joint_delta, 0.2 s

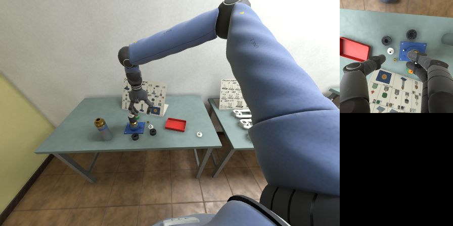R joints 114 18 -115 102 -69 19 95, 749 -7 203, 0 -1 -100, 23 97 -1, 55, tips 0 -39 177, 15 38 178, -15 38 178. Torso joints 643. Base. Head -16 41. Camera 138 -27 706, 72 -21 -66, -28 -96 0

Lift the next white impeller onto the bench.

R515465508448486538484501t500500500i500499500m500499500 B500500500 E501500
